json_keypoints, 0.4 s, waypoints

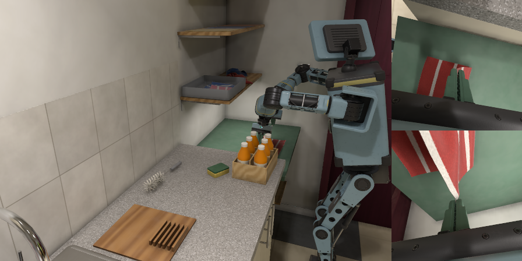R 456 -319 920, 6 -50 -86, 100 4 5, 1. L 459 79 918, 6 31 -95, 100 -1 6, 2. Base. Camera 96 1740 1659, 39 -85 -36, -91 -41 -2
{"right": {"points": [448.6, -258.2, 1023.7, 445.6, -319.0, 919.7, 466.6, -318.2, 920.8]}, "left": {"points": [452.1, 41.5, 1032.0, 470.3, 79.1, 919.0, 448.5, 79.3, 917.7]}, "base": [0.0, 0.0, 0.000]}

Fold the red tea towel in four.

{"right": {"points": [431.2, -257.5, 1017.7, 427.6, -318.3, 913.8, 448.9, -317.5, 914.8]}, "left": {"points": [434.7, 42.1, 1028.1, 451.5, 79.8, 914.9, 431.5, 79.9, 913.8]}, "base": [-0.5, 0.0, 0.000]}
